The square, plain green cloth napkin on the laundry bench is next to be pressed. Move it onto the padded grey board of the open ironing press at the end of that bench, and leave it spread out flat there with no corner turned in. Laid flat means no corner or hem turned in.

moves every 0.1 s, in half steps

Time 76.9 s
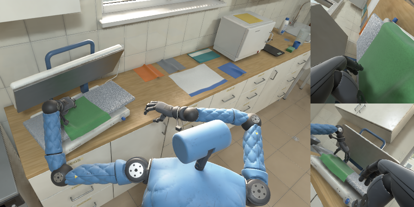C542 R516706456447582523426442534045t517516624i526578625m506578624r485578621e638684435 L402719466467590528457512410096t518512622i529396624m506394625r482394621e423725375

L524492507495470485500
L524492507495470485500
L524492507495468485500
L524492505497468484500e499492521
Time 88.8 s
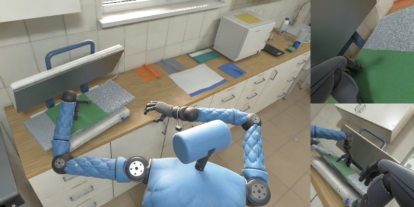C542 R516706456447582523426442534045t517516624i526578625m506578624r485578621e637684435 L411726476495600501528502404096t517510622i529394623m506393624r482394621e423717385

hold
hold
hold
hold
hold
Lt502498500
hold
hold
hold
hold
hold
hold
Lm500501501
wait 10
Lt501499501m500501500
hold
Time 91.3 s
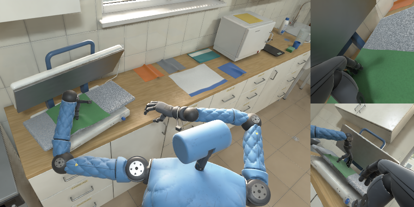C542 R516706456447582523426442534045t517516624i526578625m506578624r485578621e637684435 L411726476495600501528502404096t518510622i529394623m506393625r482394621e423717385

hold
hold
Lt501497501
hold
Lt501498500
Lt501499500
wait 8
Lm500501501
hold
hold
hold
hold
hold
Lt500499500
hold
hold
Lt501498501
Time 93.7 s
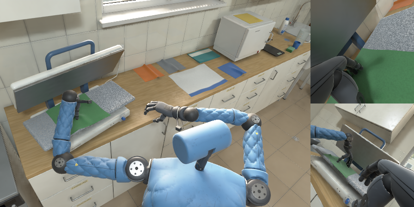C542 R516706456447582523426442534045t517516624i526578625m506578624r485578621e637684435 L411726476495600501528502404096t517509622i529394623m506393625r482394621e423717385

hold
Lm500501500
hold
Lt501499500
Lt501498500
L502502498t501499500
L502490498
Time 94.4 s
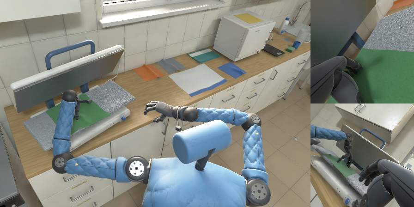C542 R516706456447582523426442534045t517516624i526578625m506578624r485578621e637684435 L411726476495600500528502404096t518509622i529394623m506393624r482394621e423717385

L505476495
L517458484t500501501
L530450469t499503500m500499500e501500506
L541458456t499504500e499506496
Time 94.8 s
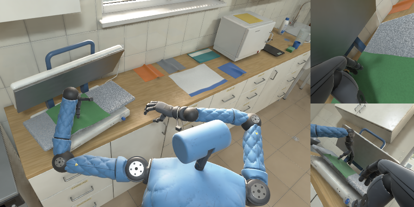C542 R516706456447582523426442534045t517516624i526578625m506578624r485578621e638684435 L416718472495600501528502404096t518510623i529394623m506393625r482394621e423716386

L549466446e502510489
L559462434e501510487
L567460426e500508490
L573466424e500506492
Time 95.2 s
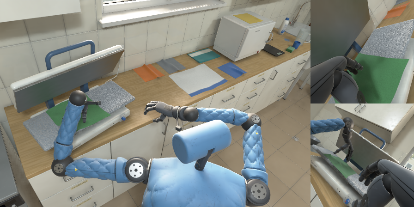C542 R516706456447582523426442534045t517516624i526578625m506578624r485578621e637684435 L429711458495600501528503404096t517513622i529394623m506393625r482394621e423719383

L573470424e498500490
Re498502502 L571472425e499488486
L568474429
L562476437
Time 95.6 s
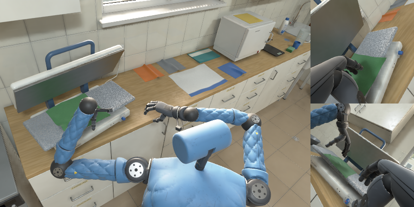C542 R516706456447582523426442534045t517516624i526578625m506578624r485578621e637684435 L444705442494600501528503404096t517513622i529394623m506393625r482394621e422718380

L549482452e501466469
L527490474e501476477
Le500492492
hold
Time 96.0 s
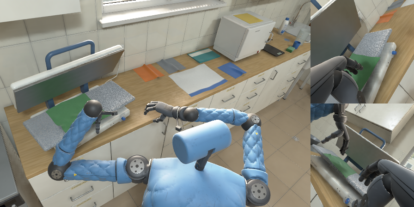C542 R516706456447582523426442534045t517516624i526578625m506578624r485578621e637685435 L449704438495600500528502404096t517513622i529394623m506393625r482394621e422714376

hold
L503496497
hold
hold
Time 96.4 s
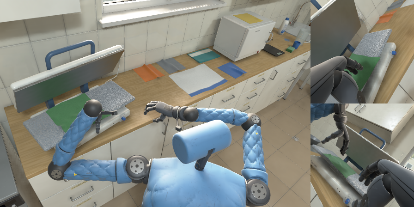C542 R516706456447582523426442534045t517516624i526578625m506578624r485578621e637685435 L449704438495600500528502404096t517513622i529394623m506393625r482394621e422713376

hold
hold
hold
hold
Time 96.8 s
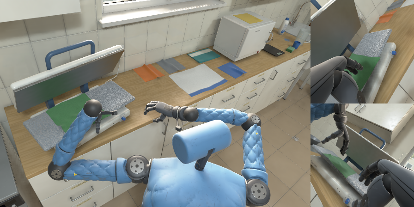C542 R516706456447582523426442534045t517516624i526578625m506578624r485578621e637685435 L449704438495600500528502404096t517513622i529394623m506393625r482394621e422713376

hold
hold
